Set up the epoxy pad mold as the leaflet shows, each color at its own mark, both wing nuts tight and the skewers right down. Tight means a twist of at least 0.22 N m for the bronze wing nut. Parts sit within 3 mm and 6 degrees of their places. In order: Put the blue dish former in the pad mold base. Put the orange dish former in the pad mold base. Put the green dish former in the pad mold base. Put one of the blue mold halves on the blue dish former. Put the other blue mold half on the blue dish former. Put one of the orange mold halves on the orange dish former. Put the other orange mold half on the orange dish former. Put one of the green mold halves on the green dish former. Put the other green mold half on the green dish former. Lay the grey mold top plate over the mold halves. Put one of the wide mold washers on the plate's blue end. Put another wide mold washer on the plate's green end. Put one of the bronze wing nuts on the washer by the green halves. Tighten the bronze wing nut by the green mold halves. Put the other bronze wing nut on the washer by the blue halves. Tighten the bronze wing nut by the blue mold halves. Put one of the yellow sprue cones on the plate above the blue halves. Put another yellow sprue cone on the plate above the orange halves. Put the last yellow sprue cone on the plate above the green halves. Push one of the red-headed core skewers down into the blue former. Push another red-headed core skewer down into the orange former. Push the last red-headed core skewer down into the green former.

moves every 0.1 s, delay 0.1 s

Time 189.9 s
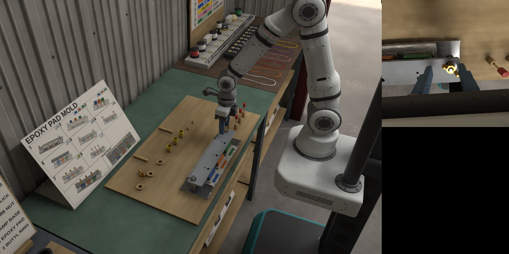C539 R534725526499600500540501592046e590592512

R504500482500497499500
R496500484500497499500
R490500487500498500500
R483500492500498500500
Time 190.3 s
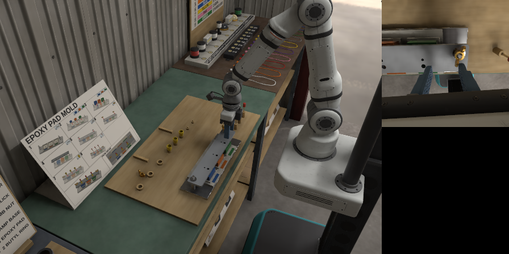C539 R535725520500600500536500593046e590592509

R480500498500497500500
R479500505
R481500511499497501500
R487500515499497501500
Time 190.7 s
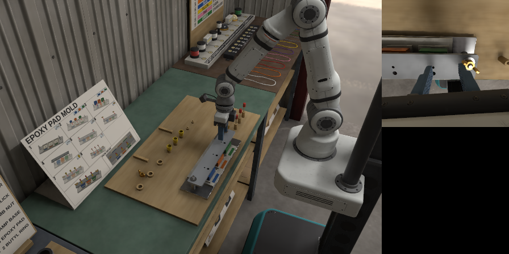C539 R527725520500600500532500595046e584594510

R495500517500497500500
R504500516500497500500
R511500514500497500500
R518500509500497500500
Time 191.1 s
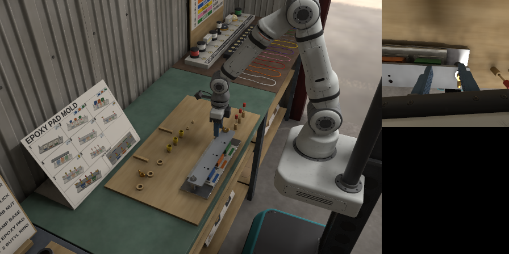C539 R526725526500600499529501596046e584594513

R521499503501497500500
R522500495501498500500
R521500490500498500500
R515500486500497500500
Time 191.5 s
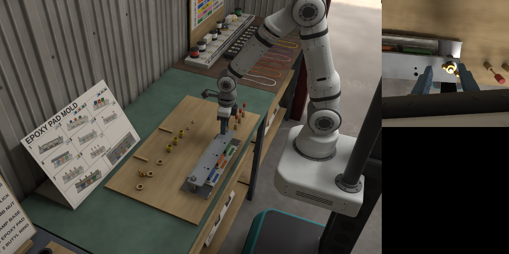C539 R535725526500600500525500597046e590592512

R507500484500497500500
R499500483500497499500
R492500485
R485500489500498500500
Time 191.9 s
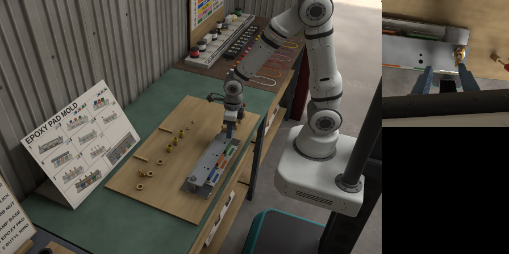C539 R537725520500600500521500598047e590592509

R480500495500497501500
R479500502499497500500
R480500508499497500500
R485500513500497500500
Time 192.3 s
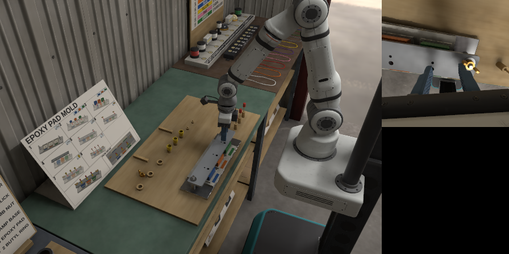C539 R528725519501600500517500598046e585594510

R492500516500497501500
R501500517
R508500516
R515500512
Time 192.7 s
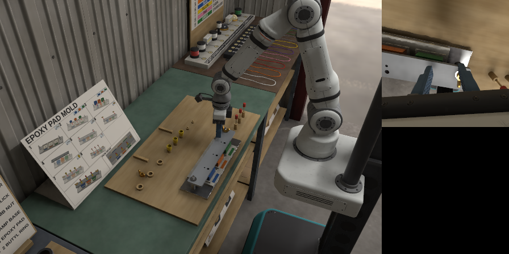C539 R527725525500600499515501599046e585594513

R519500507501500500492
R515500504
R508500504500500499487
R502501504
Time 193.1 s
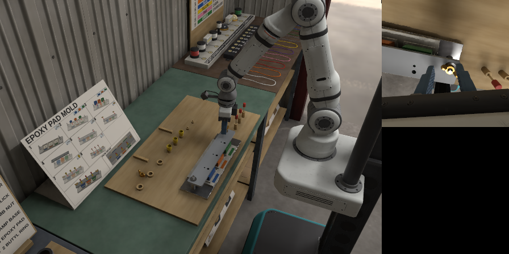C539 R533725528499600500515500599034e588593513

R501501503500500500494
R501501503
R501501502
hold
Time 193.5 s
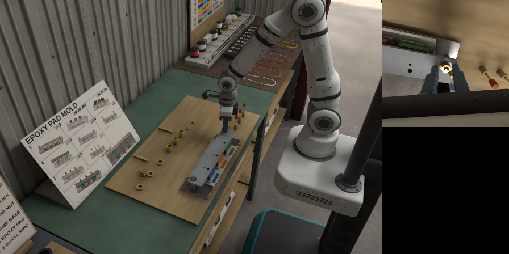C539 R533726529500600500515500599024e587593514

hold
hold
R500500500500520500500
R500500500500539500500
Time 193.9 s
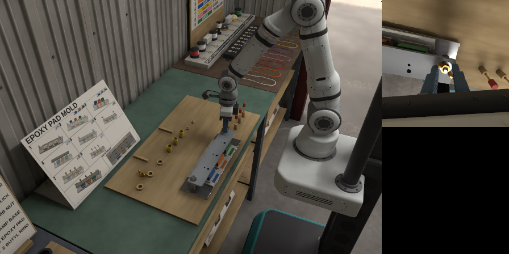C539 R533726529500600500517500599024e587593514

R500500500500543500500
R500499500500537499497
R500499500500528499509
R500500500500520500500
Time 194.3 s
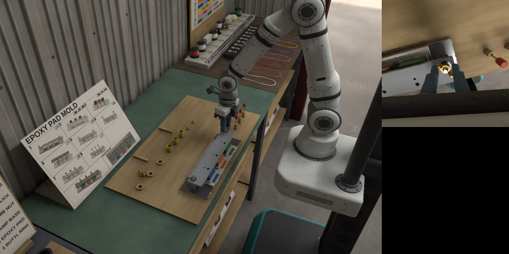C539 R533726529500600500567500574025e587593514

R500500500500515500500
R500500500500513500500
R500500500500508500500
hold
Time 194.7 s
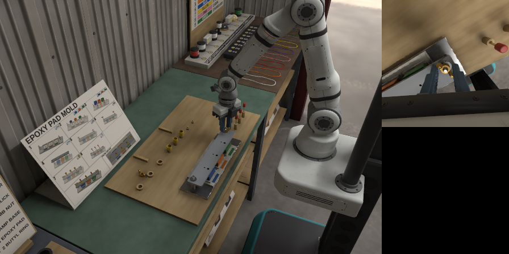C539 R533726529500600500580500560025e587593514

hold
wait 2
R500500500500501500513
hold
hold
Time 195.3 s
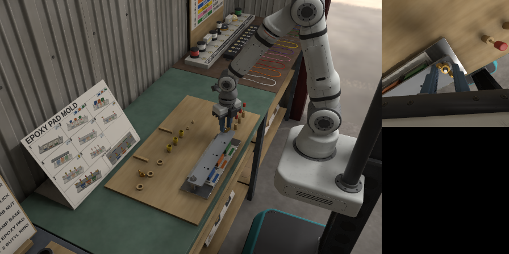C539 R533726529500600500581500559031e587593514

R500499500500501500500
hold
hold
hold
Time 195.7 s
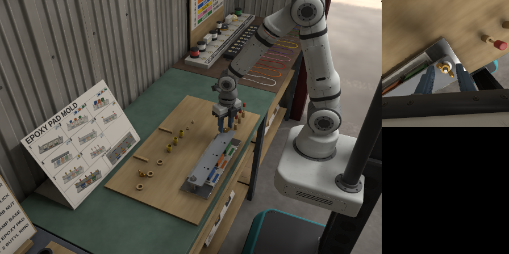C539 R533726529500600500581500558038e587593514

R499493500
R496487498
R483485489500497500500
R467489480500494500493
R456494474500493500500
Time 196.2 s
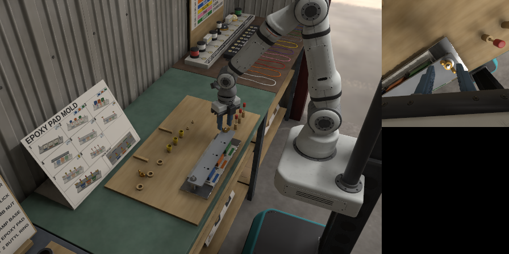C539 R529721526500600500580500560038e587593512

R452498472500492500500
R452499472500492500500
R451500471500492500500
R451500471499492501500
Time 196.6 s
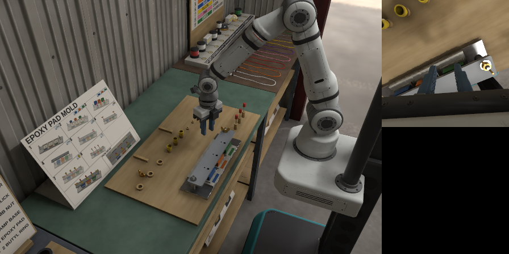C539 R509720515501600501573499569031e574598508

R451500471499492501500
R451500471499492501500
R451501471500492500500
R451501471500492500500
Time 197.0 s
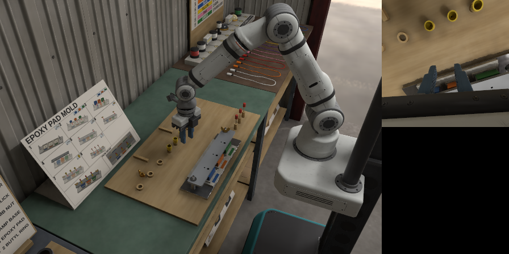C539 R489720502500600500564500577031e561606503

R452500472500492501500
R452500472499492501500
R452502471499492501500
R452509472500492500500
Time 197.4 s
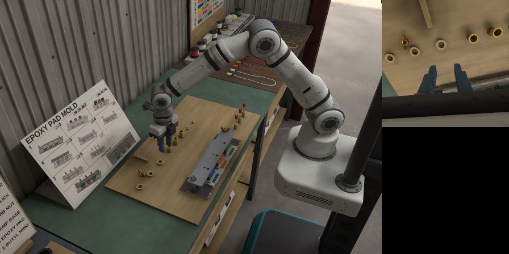C539 R469720490500600500555500584031e548618497

R456516473500492500500
R466525480500494501500
R478531487500497501500
R490527495
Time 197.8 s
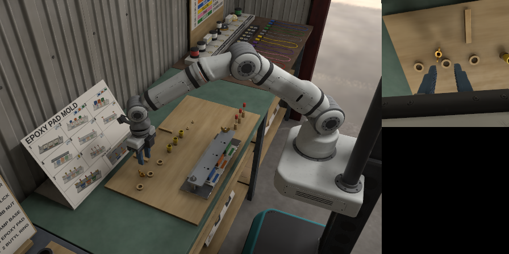C539 R453728480500600500547499589031e536634492

R496519498
R499508500499499501500
hold
hold
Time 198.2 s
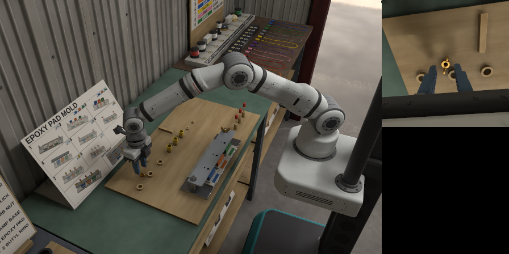C539 R451735479500600500545500589031e534637492

hold
hold
R501505500500501500500
R501510500
R501514500
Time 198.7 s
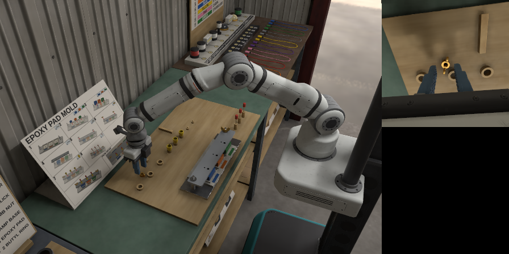C539 R451736479500600500546500589031e534637492

R501515500
R501513500
R501508500
R500503500
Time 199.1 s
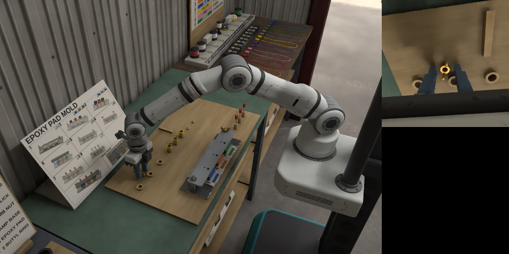C539 R451742479500600500546500589031e533639491

hold
R500500500500500500479
hold
hold
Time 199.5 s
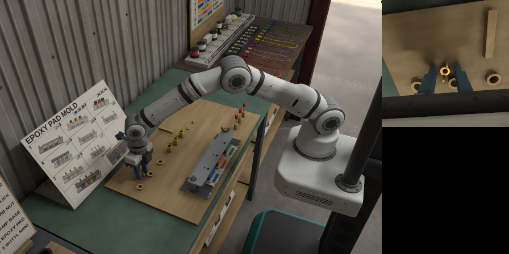C539 R451742479500600500546500589025e532640491

hold
hold
hold
R500500500500500500495
R500500500500500500504
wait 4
R500493500
R501485500
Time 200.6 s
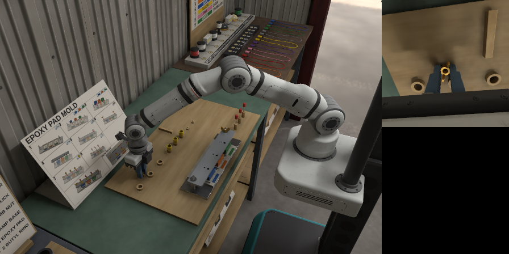C539 R451742479500600500546500589015e533639491

R504472499
R509463497
R519459492
R530464488
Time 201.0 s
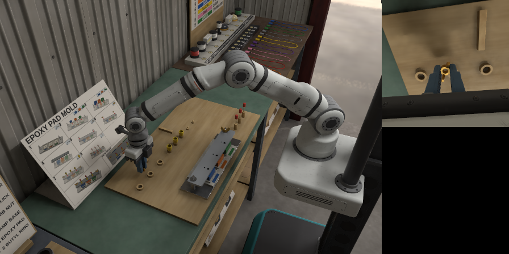C539 R455728478500600500546500589015e539630491

R540476485
R545487484
R547495483
R548498482
